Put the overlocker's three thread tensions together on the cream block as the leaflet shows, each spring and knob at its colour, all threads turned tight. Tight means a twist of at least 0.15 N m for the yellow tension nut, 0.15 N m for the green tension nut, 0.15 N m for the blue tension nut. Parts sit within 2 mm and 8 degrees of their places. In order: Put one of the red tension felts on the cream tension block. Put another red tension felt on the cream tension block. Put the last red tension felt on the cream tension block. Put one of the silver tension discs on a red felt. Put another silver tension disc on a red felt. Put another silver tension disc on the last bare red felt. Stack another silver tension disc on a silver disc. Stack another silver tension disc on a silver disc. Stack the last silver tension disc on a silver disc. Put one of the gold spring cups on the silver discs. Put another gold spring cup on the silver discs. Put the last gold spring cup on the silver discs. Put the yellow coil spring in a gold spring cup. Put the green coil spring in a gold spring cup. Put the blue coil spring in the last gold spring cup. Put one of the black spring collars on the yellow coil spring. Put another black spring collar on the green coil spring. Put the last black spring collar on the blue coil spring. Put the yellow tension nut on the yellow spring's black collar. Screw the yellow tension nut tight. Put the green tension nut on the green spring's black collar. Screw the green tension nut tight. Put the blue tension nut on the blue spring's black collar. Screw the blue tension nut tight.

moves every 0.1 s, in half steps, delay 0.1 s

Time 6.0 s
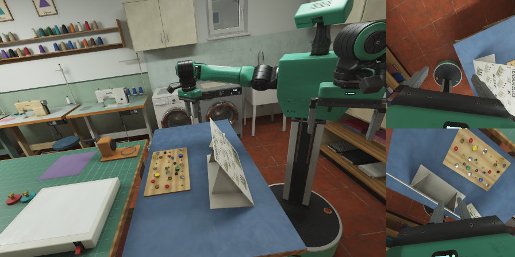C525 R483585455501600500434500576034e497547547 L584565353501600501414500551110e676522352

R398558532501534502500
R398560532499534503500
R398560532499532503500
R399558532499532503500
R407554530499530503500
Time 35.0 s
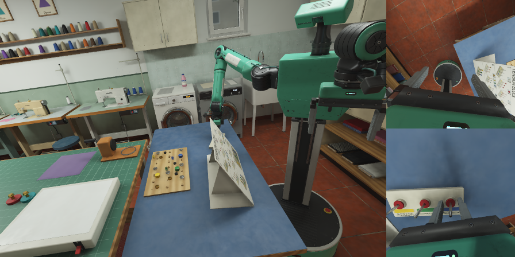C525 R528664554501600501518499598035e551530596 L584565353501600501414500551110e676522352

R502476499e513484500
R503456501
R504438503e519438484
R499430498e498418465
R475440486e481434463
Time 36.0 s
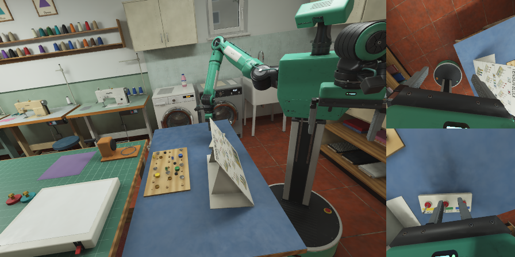C525 R508649544501600501519499598035e540520587 L583565353501600501414500551110e676522352

R387516441e422562475
R387518441e424566470
R387518441e425568464
R388518443e431566461
R396520446
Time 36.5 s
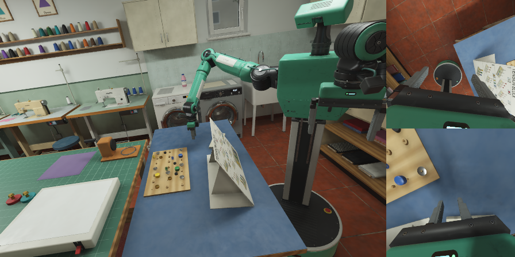C525 R477654528501600501519499598035e521536579 L584564353501600501414500551110e676522352

R408522453
R433524467
R459526481
R483516493
R497504499
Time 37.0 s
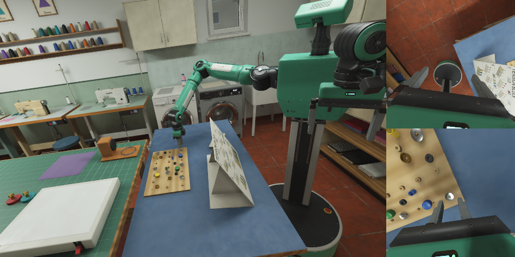C525 R459661519501600501519499598035e510547570 L584565353501600501414500551110e676522352

hold
hold
R504512500
R504524500
R504526500
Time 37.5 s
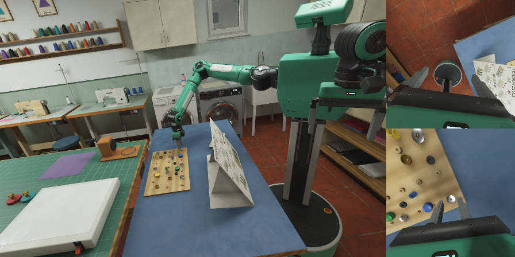C525 R459663518500600501519499598035e509548569 L584564353501600501414500551110e676522352

R504520503
R504510503
hold
hold
R503498501
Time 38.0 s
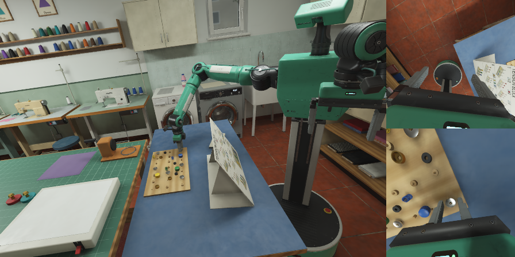C525 R459667519500600501519499598035e509549568 L584564353501600501414500551110e676522352

R503500501
hold
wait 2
R503498501500500500465
hold
hold
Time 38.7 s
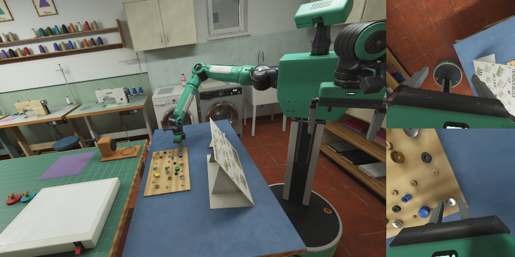C525 R459668519501600501519499598024e508549568 L584564353501600501414500551110e676522352

hold
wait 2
R503478501
R507458501
R528446501
R556448505
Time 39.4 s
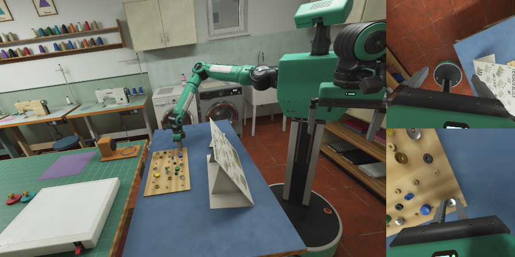C525 R460662519500600501519499598024e511545571 L583565353501600501414500551110e676522352

R587456507e542458539
R608464510e548458541
R619470508
R622472509
R624474508
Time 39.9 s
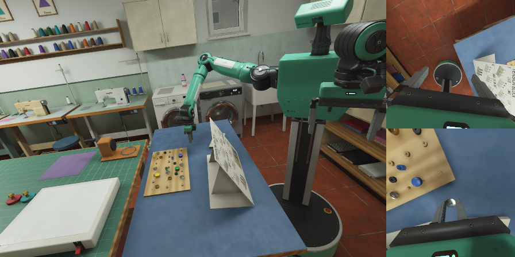C525 R484652521500600501519499598024e524533580 L584564353501600501414500551110e676522352

R622476509500500500500e546460524
R615484509
R601492509
R575506506
R547516503
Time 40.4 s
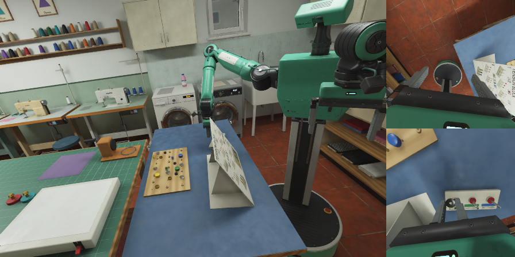C525 R513648523500600501519499598024e532525584 L584564353501600501414500551110e676522352

R525514501
hold
hold
hold
R503500501
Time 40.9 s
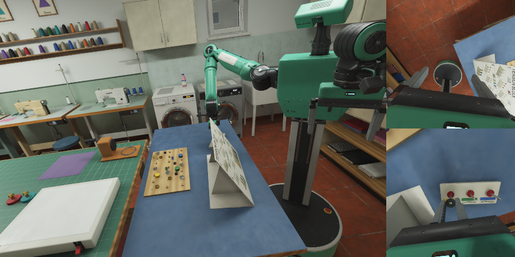C525 R517651523500600501519499598024e532526584 L584565353501600501414500551110e676522352

R503506501
R503512501
R503516501
R503518501
R503522501
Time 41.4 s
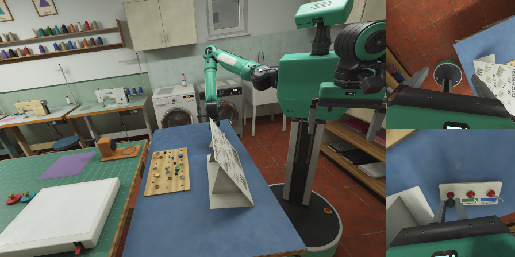C525 R517654524500600501519499598024e529528583 L584564353501600501414500551110e676522352

R503536501
R502548499
R502540499e473532491
R502522499
R503506501
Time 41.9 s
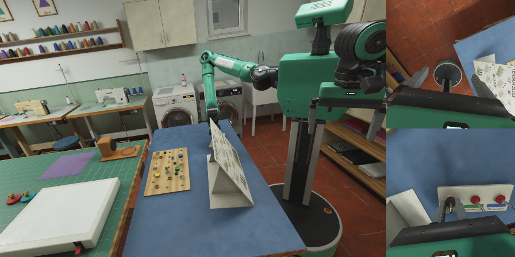C525 R517663523500600501519499598024e523535580 L583564353501600501414500551110e676522352

hold
hold
hold
hold
hold
